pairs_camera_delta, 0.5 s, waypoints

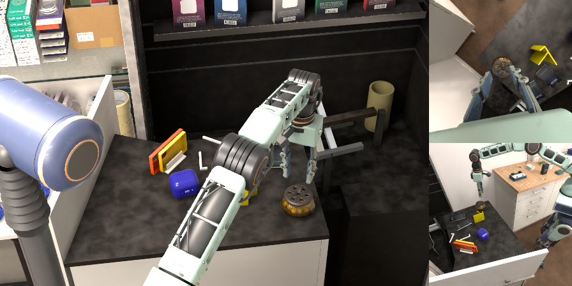R 216 74 1839, 4 74 67, -92 -24 32, 49. Camera 1463, -3 -74 -67

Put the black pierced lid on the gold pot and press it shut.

position x=-2 y=-6 z=-13 rotation rx=-0.3 ry=-0.2 rz=+0.2 grip=+74
